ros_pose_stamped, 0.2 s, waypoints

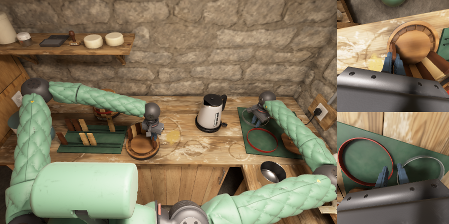R 681 -775 982, 0 0 -100, 95 31 0, 26. L 566 -128 1029, 0 0 -100, 43 90 0, 8. Base. Camera -91 -176 1873, 71 -4 -70, -5 -100 0
right_pose: {position: {x: 0.6808, y: -0.7750, z: 0.9819}, orientation: {x: 0.586, y: 0.810, z: -0.001, w: 0.001}}
right_gripper: {position: 0.0260}
left_pose: {position: {x: 0.5663, y: -0.1285, z: 1.0289}, orientation: {x: -0.220, y: -0.976, z: -0.001, w: 0.001}}
left_gripper: {position: 0.0083}
base: {forward: 0.0000, left: 0.0000, turn_left: 0.000}

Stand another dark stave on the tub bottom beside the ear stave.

right_pose: {position: {x: 0.6808, y: -0.7749, z: 0.9820}, orientation: {x: 0.586, y: 0.810, z: -0.001, w: 0.001}}
left_pose: {position: {x: 0.5664, y: -0.1287, z: 1.0245}, orientation: {x: -0.220, y: -0.976, z: -0.001, w: 0.001}}
left_gripper: {position: 0.0004}
